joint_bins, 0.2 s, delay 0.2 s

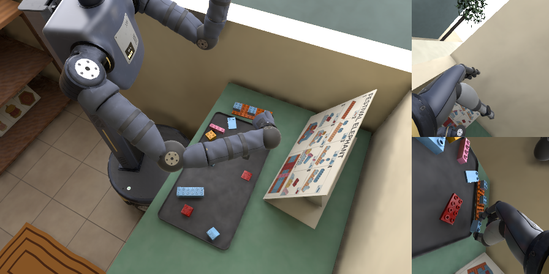R joints 53 25 -53 59 99 -71 -125, 624 -92 837, 45 35 -82, -62 79 0, 13, tips 14 26 124, 18 66 125, 6 44 68, -9 40 60, -21 39 54. L joints 58 -11 -2 109 25 -83 83, 600 9 1360, 30 -95 -1, -95 -30 5, 96, tips 15 12 123, 21 -106 124, 4 -106 125, -13 -107 122, -28 -104 102. Torso joints 707. Camera 520 -726 1785, -12 51 -85, 99 14 -5

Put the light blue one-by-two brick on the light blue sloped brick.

124 132 122 153 103 154 178 0 129 128 128 128 128 128 128 128 128 127 129 127 128 129 127 128 128 128 128 128 128 128 255 128 128 128 128 128 128 128 128 128 128 128 128 128 128 128 128
